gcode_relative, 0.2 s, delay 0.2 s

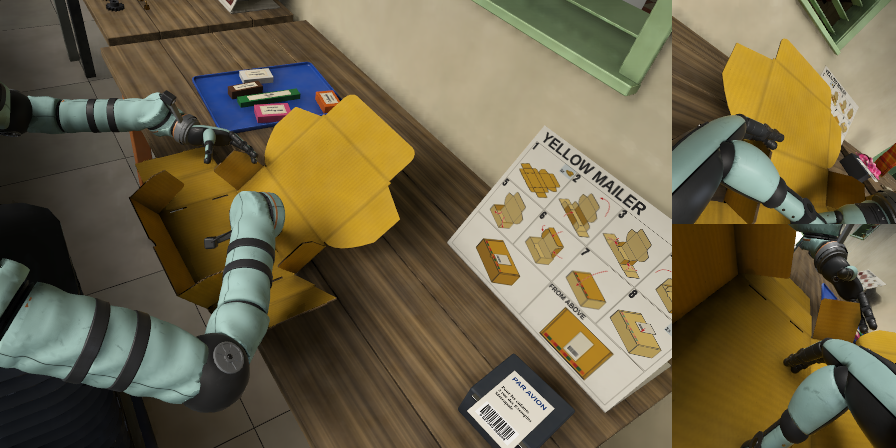R 478 -13 13, 1 3 -100, 21 98 3, 81, tips 13 -11 102, 18 88 105, 4 90 105. L 518 131 106, -2 -100 -4, -99 1 17, 81, tips 13 11 103, 18 -89 104, 3 -90 105. Base. Camera 226 -663 776, 42 57 -70, 87 -49 12

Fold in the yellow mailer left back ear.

T1 G91 G1 X0.0 Y0.0 Z0.0 A0.0 B0.0 C0.0 S72.3
T2 G91 G1 X-20.0 Y-0.7 Z0.6 A0.0 B-0.3 C-0.2 S80.6
